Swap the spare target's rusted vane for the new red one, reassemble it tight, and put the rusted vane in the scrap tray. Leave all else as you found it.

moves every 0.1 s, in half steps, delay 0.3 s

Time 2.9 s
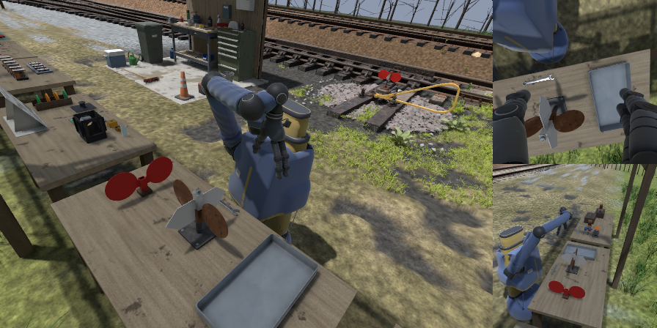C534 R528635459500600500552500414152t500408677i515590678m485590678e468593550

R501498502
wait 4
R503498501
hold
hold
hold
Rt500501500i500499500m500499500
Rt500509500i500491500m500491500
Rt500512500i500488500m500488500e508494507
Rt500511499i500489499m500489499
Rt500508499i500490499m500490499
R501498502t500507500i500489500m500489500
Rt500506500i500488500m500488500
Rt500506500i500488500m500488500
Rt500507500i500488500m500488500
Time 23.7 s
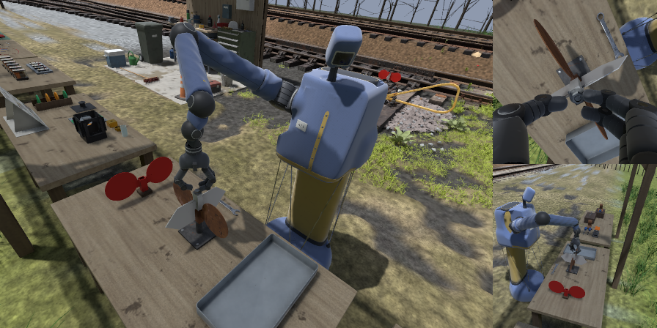C534 R458669451500600501597500523022t500477659i515521660m485521660e438545551

R504500498t500504500i500495500m500495500
Rt500503500i500495500m500495500
Rt500503500i500495500m500495500
R503498501t500498499i500495500m500501500
Rt500498499i500495500m500501500
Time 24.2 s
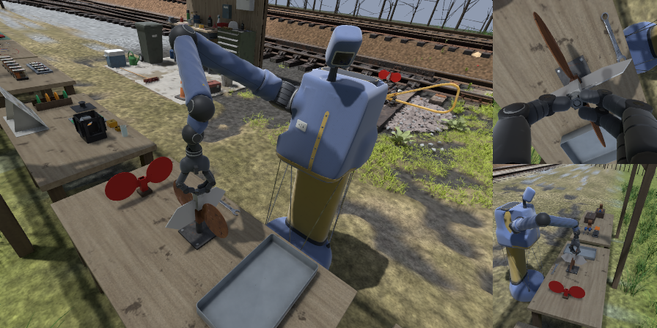C534 R458672451500600501596500527010t500483659i515516660m485516660e437547551

R503500501500492500500i500494499
R504498498500458500500t500501500i500497499
R504498498500422500500t500503499i500498498m500498499e511484495
R504498498500404500500t500506498i500496497m500496498
R505498497500400500500t500507497i500494497m500494498
R505496497498402501500i500494497m500495498e514478493
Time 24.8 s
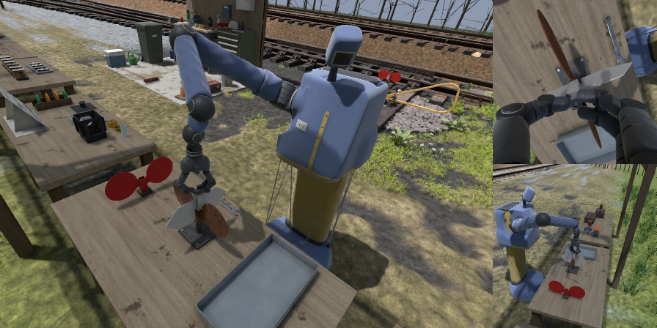C534 R459672451500600501592499539009t500482659i515512661m485515660e437546551

R506496499498400501500
R507496501500398500500
R507498501501400502500e518478491
R508498503501400502500
R508496503500400500500e519476493
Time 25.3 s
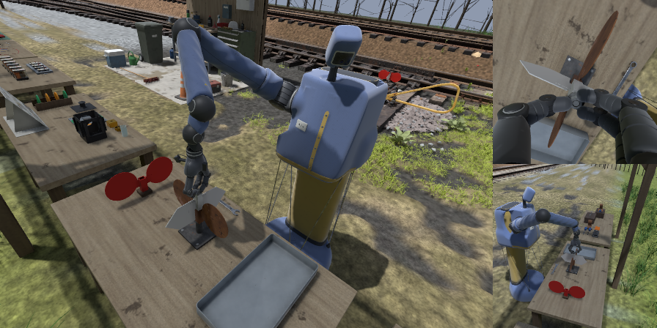C534 R459672451500600500527500596007t500483658i515512661m485514660e441540549

R508498503500400500500
R507498505500400500500
R507498505500398500500e520478495
R505498506500400500500e521476494
R505498506500400500500e521476492
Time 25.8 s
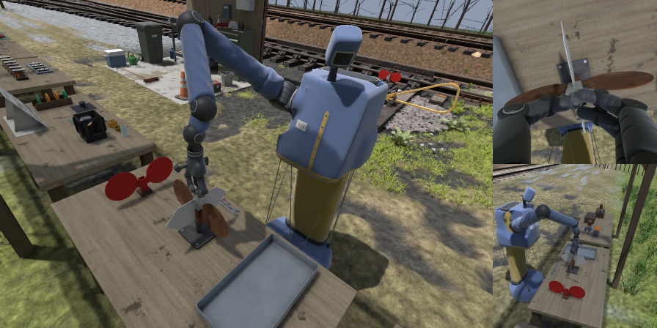C534 R459672451500600500441500581007t500483658i515512661m485514660e447533547

R504498507500406500500t500504497i500496497m500496498
R504496507500438500500t500502499i500498499m500498499
R504496507500474500500t500499500i500501500m500501500e491510504
R503494505t500498500i500502500m500502500e479522508
R503494505500506500500t500496500i500502499m500504500e473530509
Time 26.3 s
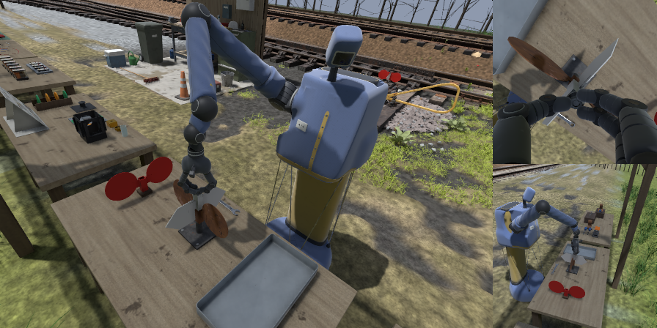C534 R460672451500600500400500503007t500484658i515512661m485514660e453526546

R503494501500538500500t500495500i500503499m500505500e445568516
R504496498500572500500t500495500i500508499m500505500e431590518
R502496499500594500500t500497500i500508498m500504500
R502494499500600500500i500506499
R505494497500600500500i500501500
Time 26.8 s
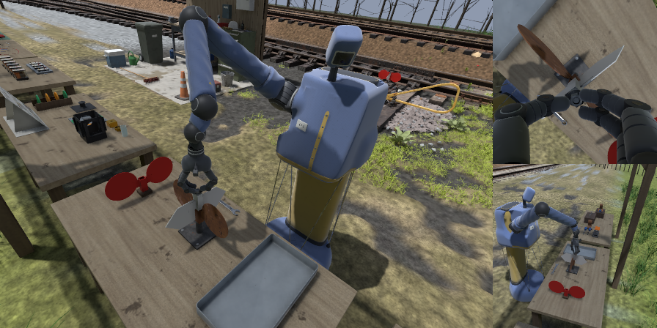C534 R460671452500600500400500501015t500480658i515516661m485518660e447532549

R503494496500600500500e486528498
R501496497500602500500
R501494497500600500500i500499500
R500494500500600500500e487524500
R500494500500598500500
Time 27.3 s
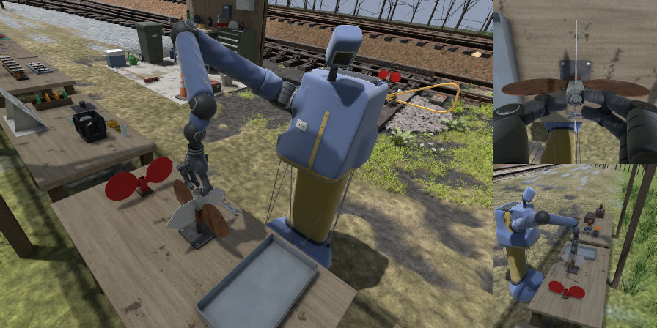C534 R460670451500600500438500578023t500477658i515523660m485522660e439544551

R500496500500596500500e496508497
R502496499500592500500
R502494499500592500500e494512501
R501494502500596500500
R499494503500598500500e488520504
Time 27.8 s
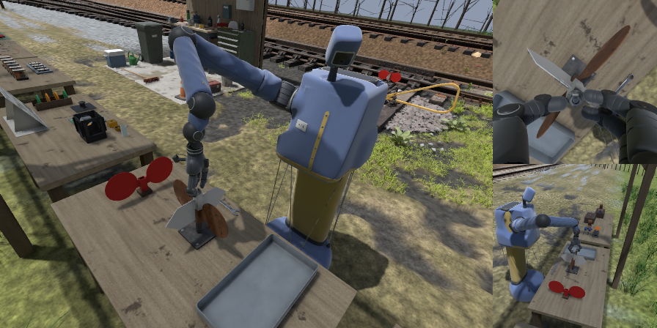C534 R459670451500600500523500597023t500477658i515522660m485522660e436548552

R501494502500600500500
R501494502500600500500
R503496501500602500500e490522503
R502496504500600500500
R504494503500600500500
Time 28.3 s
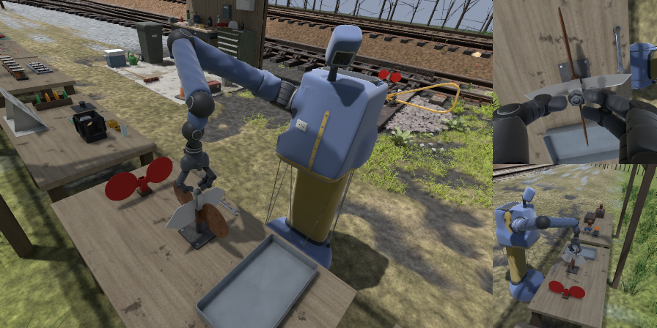C534 R458669451500600500590500544023t500477658i515522660m485522660e434552553

R504494503500600500500e490520503
R504494503500600500500
R505494502500598500500e492518502
R505496502500596500500
R505494502500594500500e492516502
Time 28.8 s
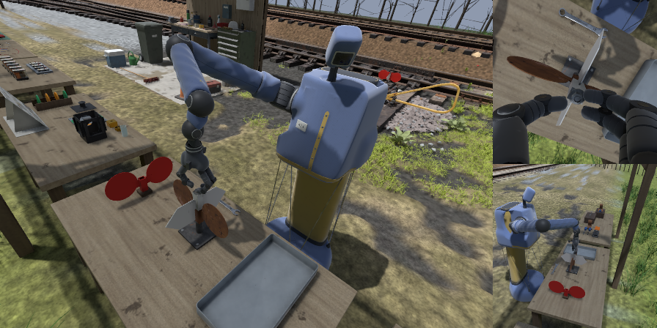C534 R458668452500600500589500454023t500477658i515522660m485522660e431557554

R505494502500592500500e495512503
R505494502500592500500e505486502
R505496502500592500500e505486502
R506492499500594500500
R504496500500584500500e494514501
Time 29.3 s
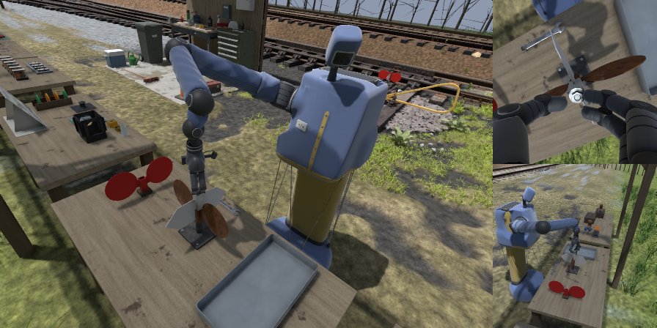C534 R459667452500600500522500402023t500477658i515522660m485522660e430560554

R503498501500550500500
hold
R504496500
hold
hold
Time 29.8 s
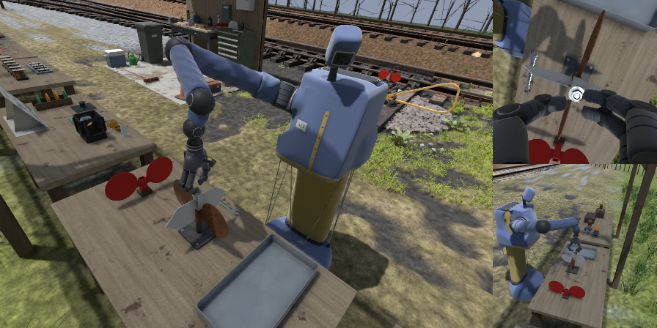C534 R459667452500600501452501413023t500477658i515522660m485522660e430559554

hold
hold
R504506498500510500500e504494498
R505514497500520500500e509482496
R505518497500518500500e508484494
R504518498498510501500t500504500i500496500m500496500e504492496
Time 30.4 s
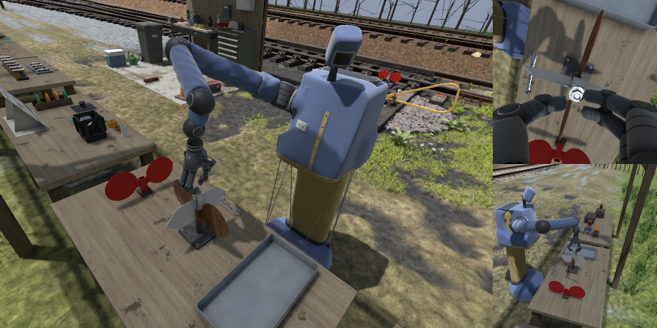C534 R459667452500600501451501413023t500477658i515522660m485522660e430559554

R503512501t500505500i500495500m500495500e500500500
R503504501i500495500m500495500
R503500501500500500500t500503500i500495500m500495500
Rt500503500i500495500m500495500
Rt500503500i500499500m500495500
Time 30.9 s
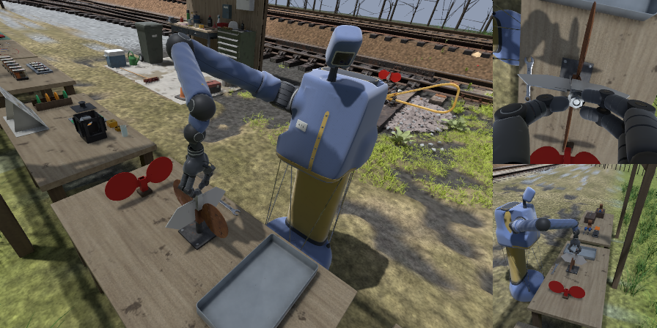C534 R460672452500600500441500419015t500480658i515519660m485518660e432555552

Rt500503500i500501500m500495500
Rt500500499i500498499m500499499
R503496501500494500500t500501498i500496498m500498498
R502498499500460500500t500502498i500494498
R500498500500424500500i500496498m500497498e506488499
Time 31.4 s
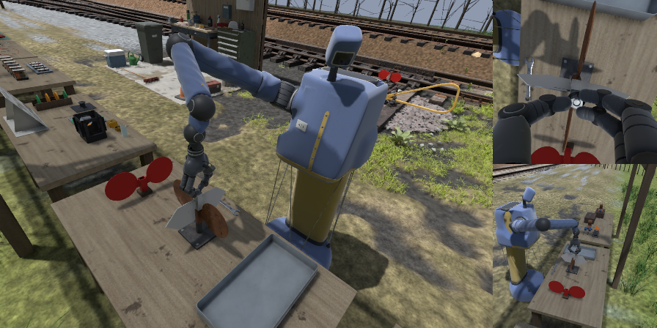C534 R460672452500600500441500419008t500483659i515516661m485513661e432555552

R501496502500406500500t500504498i500495498m500497499
R501496502501402502500e508482498
R501498502501402502500t500505498i500494498m500496499
R500498500500400500500i500494497e510480497
R500498500500400500500i500493497m500496498
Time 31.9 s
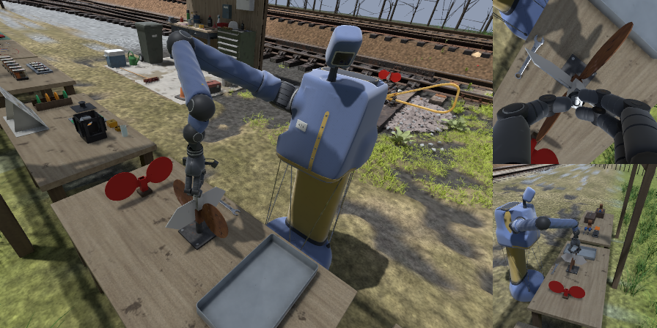C534 R459672452500600500492500400007t500484657i515514660m485512659e433553552

R500498500501400502500e511482495
R500498500501400502500t500505498
R502498499500402500500m500495498e513480496
R502498499500402500500
R502498499501400502500e514480493
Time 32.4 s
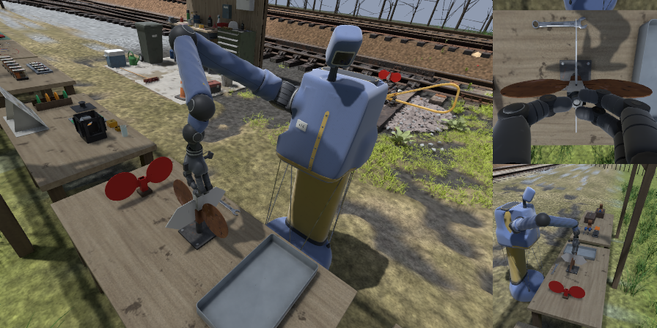C534 R459672452500600500574500433006t500484658i515515661m485512660e436547552

R502498499501402502500
R502498499500402500500e514478493
R502498499500402500500
R503500501500400500500e517478489
R503500501500400500500
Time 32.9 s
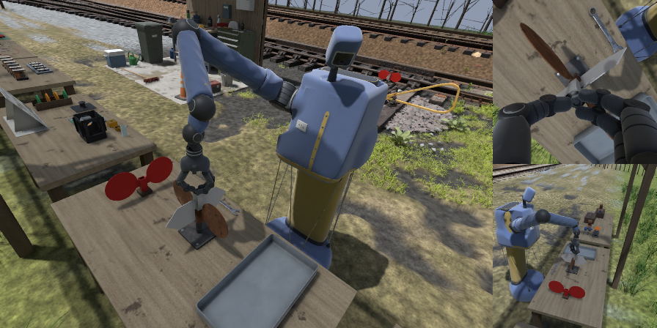C534 R459672451500600500599500516006t500484658i515514661m485512660e441541550

R503498501501398502500
R503500501501396502500e521476488
R503500501500396500500
R503500501500396500500e520476490
R503500501500398500500
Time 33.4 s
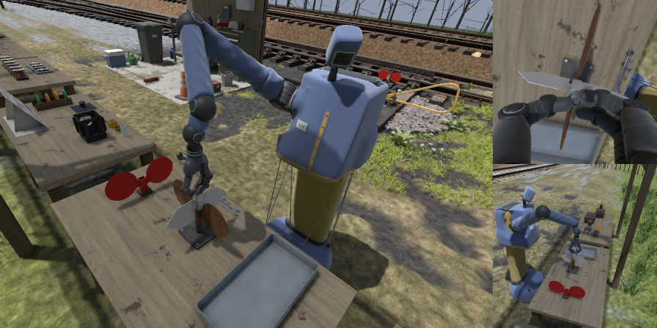C534 R459672451500600501546499589006t500484658i515514661m485512660e445534548

R503500501498396501500e524474490
R503500501500396500500
R503500501500396500500
R503500501500398500500e525478488
R503500501500396500500
